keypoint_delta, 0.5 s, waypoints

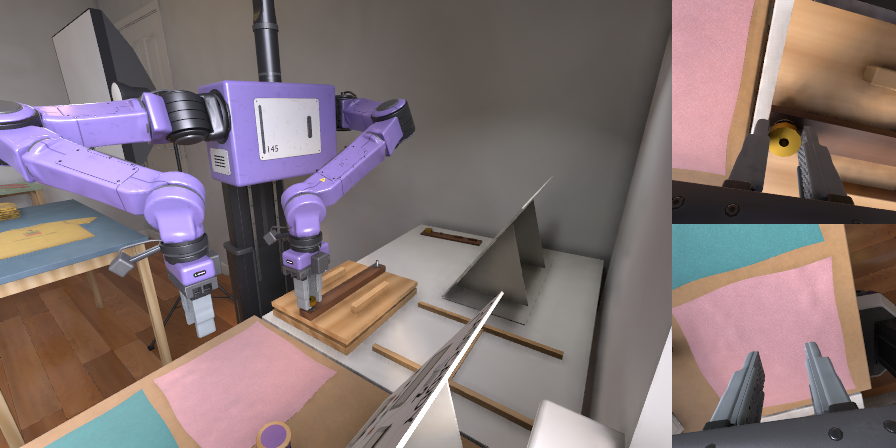R -243 326 473, 0 100 0, -67 0 74, 40. L -70 378 618, 0 100 0, 61 0 79, 29. Base. Camera 1239, -1 32 95, 100 3 0

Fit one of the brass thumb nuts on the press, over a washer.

R500500500 L500505500483500478518500523 B500500500
